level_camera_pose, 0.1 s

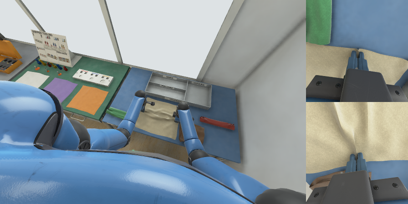R 194 884 350, 0 100 0, 32 0 95, 6. L -87 884 445, 0 100 0, 32 0 95, 5. Base. Camera 897, 0 86 51, 100 0 0
R549721338500600500532500595006 L478721361500600500532500595005 B500500500

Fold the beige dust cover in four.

R549720338500600499532500595001 L478720362500600500532500595007
